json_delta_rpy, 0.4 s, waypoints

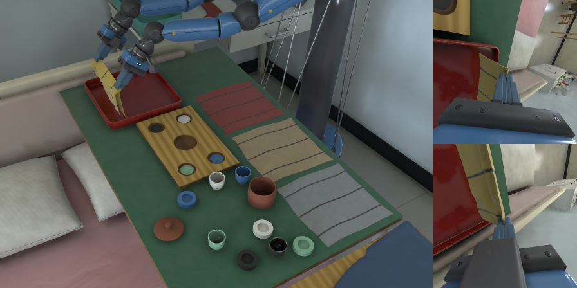R 833 -181 146, 67 2 -75, 75 3 67, 4. L 826 22 147, 67 2 -75, 74 3 67, 3. Base. Camera 1183 1352 1097, -36 -64 -67, -88 48 2

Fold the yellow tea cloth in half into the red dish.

{"right": {"position": {"x": -2.6, "y": 0.3, "z": -8.0}, "rotation": {"roll": 0.0, "pitch": 0.2, "yaw": 0.0}, "grip": 0.06}, "left": {"position": {"x": -2.6, "y": 0.2, "z": -6.9}, "rotation": {"roll": 0.0, "pitch": 0.2, "yaw": 0.0}, "grip": 0.05}, "base": {"forward": -0.1, "left": 0.0, "turn_left": 0.0}}
